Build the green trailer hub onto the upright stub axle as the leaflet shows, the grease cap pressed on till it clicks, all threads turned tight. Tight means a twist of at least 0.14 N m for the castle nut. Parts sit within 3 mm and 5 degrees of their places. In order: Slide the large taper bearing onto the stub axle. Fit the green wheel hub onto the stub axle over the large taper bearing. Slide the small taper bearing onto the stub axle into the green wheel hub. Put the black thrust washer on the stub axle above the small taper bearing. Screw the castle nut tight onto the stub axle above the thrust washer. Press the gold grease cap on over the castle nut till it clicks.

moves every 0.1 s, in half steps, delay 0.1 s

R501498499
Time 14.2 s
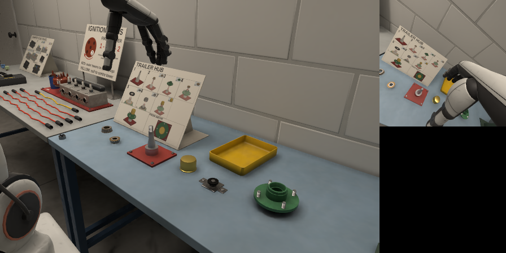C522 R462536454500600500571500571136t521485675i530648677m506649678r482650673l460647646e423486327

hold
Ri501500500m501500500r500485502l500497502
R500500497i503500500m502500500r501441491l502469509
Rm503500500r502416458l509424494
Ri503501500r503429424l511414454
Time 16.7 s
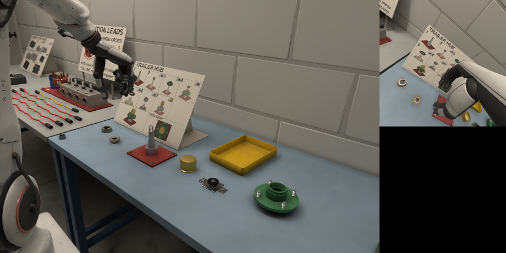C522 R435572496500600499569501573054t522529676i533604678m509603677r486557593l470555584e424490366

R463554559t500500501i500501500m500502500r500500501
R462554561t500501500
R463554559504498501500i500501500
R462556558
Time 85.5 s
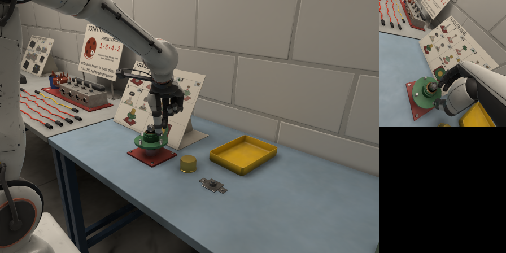C522 R479594472499600500505500600034t521539677i534594678m509594677r486557594l469555585e436488357

hold
R499498504i500501500
R490498527
R474500548
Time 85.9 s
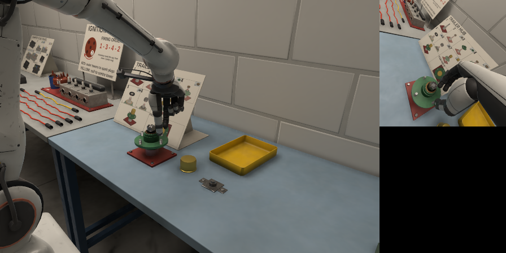C522 R479594472500600500505500600034t521539677i534594678m509594677r486557594l469555585e436488357

R440500539
R415498514
R422496476
R455496452t509510499
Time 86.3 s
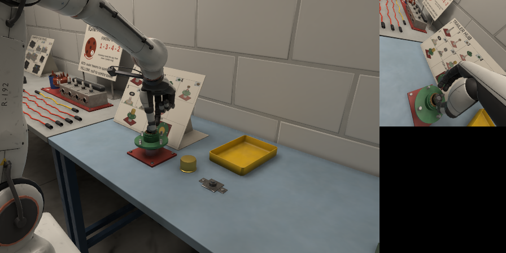C522 R469594479500600499505501600043t514530677i534594678m509594677r486557594l469555585e435488360

R513498459t502504499
R561498482t500501500
R583500490m500499500
R579500495m499495499
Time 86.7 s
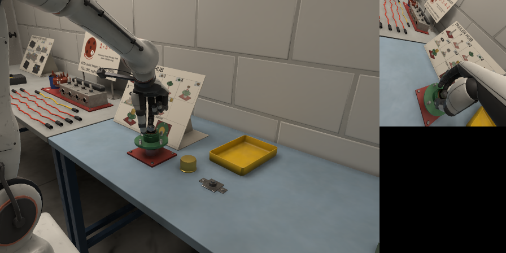C522 R468594473500600501505499600035t522540676i534594678m509598678r486557594l469555585e433487354

R541500521i499496500m500498500
R494500545i499496500
R443498539i500499500
R414496512
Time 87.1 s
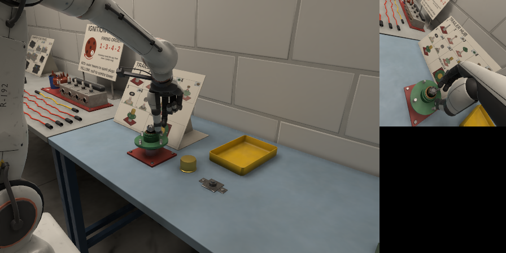C522 R477594478499600500505500600034t521539677i534594678m509594678r486557594l469555585e437489361

R421496474
R453498453t510510499
R513498459t503503499
R559498480t500501500
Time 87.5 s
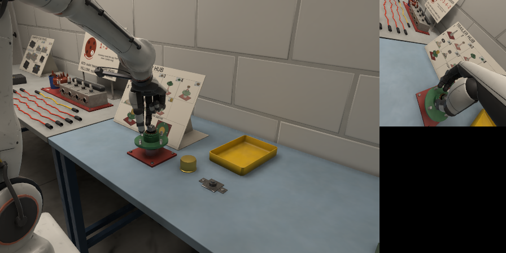C522 R463594475500600500505500600034t521539677i534594678m509594678r486557594l469555585e432487354

R585500492t499499500
R581502496
R542500520
R494498545
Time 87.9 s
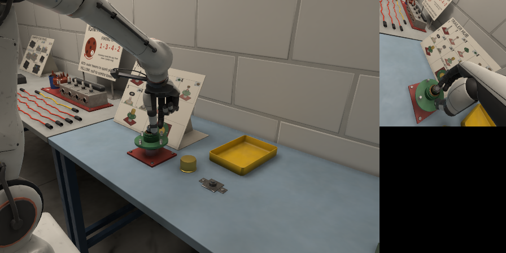C522 R477594473500600500505500600035t522539676i534596678m509594678r486557594l469555585e436488357

R442498541
R414498512
R421498474
R453498453t509510500
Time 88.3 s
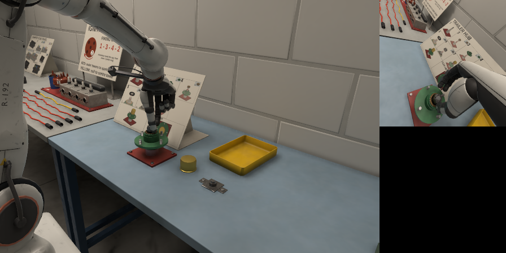C522 R469594479500600499505501600043t514530677i534594678m509594678r486557594l469555585e435488360

R513498459t502504500
R561498479t500501500
R585500492
R581502496t499499500
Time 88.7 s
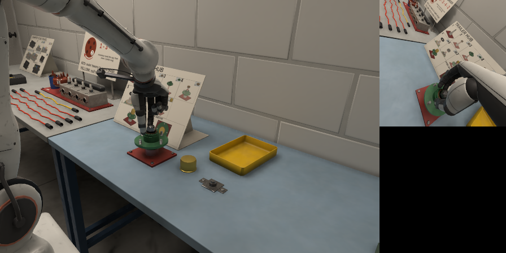C522 R468594473500600501505499600035t522540677i534594678m510598679r486557594l469555585e433487354

R541500521
R491498545
R442498538
R415498511
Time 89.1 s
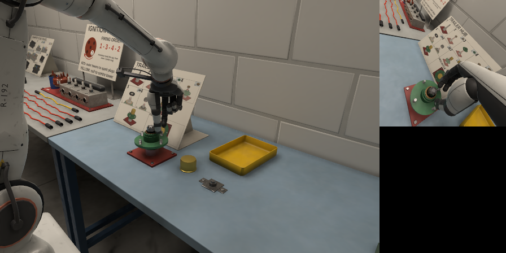C522 R477594478499600500505500600034t521539677i534594678m509594678r486557594l469555585e437489361

R424498474
R453498453t509510499
R513498459t502503500
R561498482
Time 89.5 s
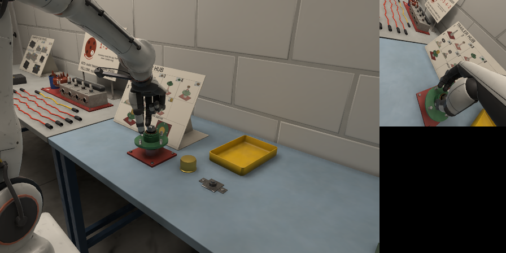C522 R463594475500600500505500600034t521538677i534594678m509594678r486557594l469555585e432487354

R585498492
R579500492t499500500
R533498507
R484500521
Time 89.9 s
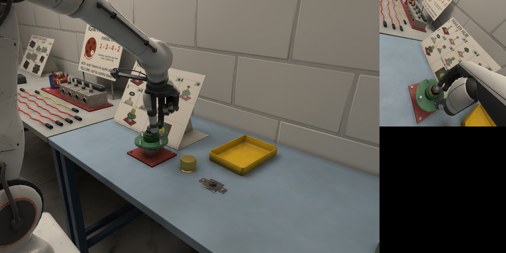C522 R477594473500600500505500600035t522539677i534596678m509594678r486557594l469555585e435488357

R460500520
R463502506
R477500497
hold
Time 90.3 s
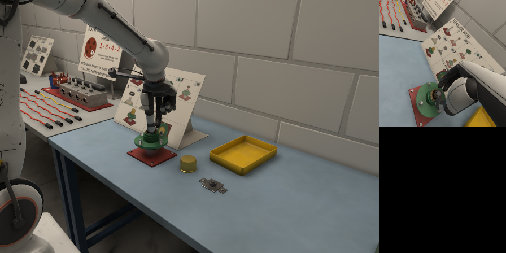C522 R472594476500600500505500600033t521539677i534594678m509594678r486557594l469555585e435488358

hold
hold
Rt500505500i500495500m500495500
hold
Rt500501500i500495500m500495500
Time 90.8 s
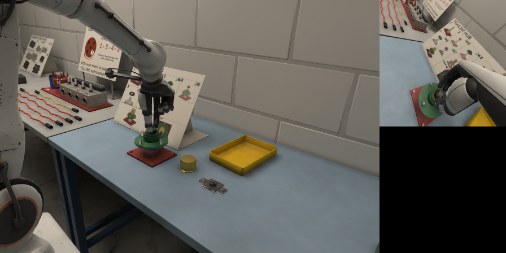C522 R471595476500600500505500600032t521540677i534593678m509593678r486557594l469555585e434488358

Ri500495500m500495500
Ri500495500m500495500
Ri500495500m500495500
Ri500495500m500495500
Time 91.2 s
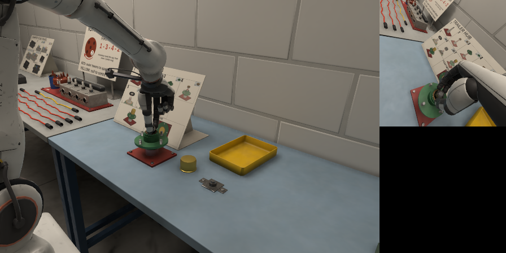C522 R471595476500600500505500600025t521540677i534586678m509586678r486557594l469555585e434488358

Ri500495500m500495500
Rt500504499i500499499m500499499
Rt501513497i499496498m499496497r500500498l501500498
Rt502523494i498492497m499492496r500500496l501501496
